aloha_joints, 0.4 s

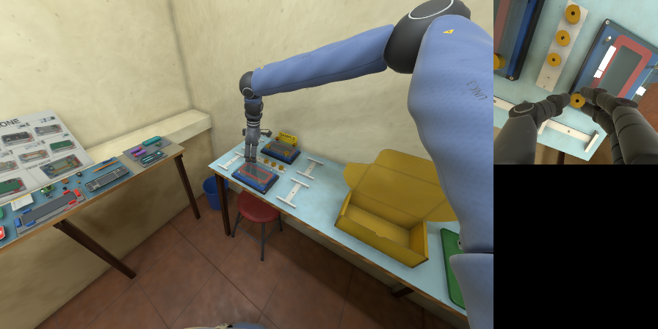R joints 113 9 -118 89 -67 23 -3, 809 60 66, 0 0 -100, -99 14 0, 15, tips 0 -20 176, 15 16 177, -15 20 177. Torso joints 555. Base. Camera 142 8 580, 76 9 -64, 12 -99 0
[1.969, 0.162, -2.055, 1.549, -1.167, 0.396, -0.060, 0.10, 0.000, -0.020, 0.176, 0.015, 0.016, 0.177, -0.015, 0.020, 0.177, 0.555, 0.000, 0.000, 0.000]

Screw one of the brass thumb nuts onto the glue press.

[1.896, 0.190, -1.941, 1.529, -1.280, 0.332, 0.709, 0.00, 0.000, -0.015, 0.174, 0.015, 0.012, 0.176, -0.015, 0.015, 0.176, 0.555, 0.000, 0.000, 0.000]
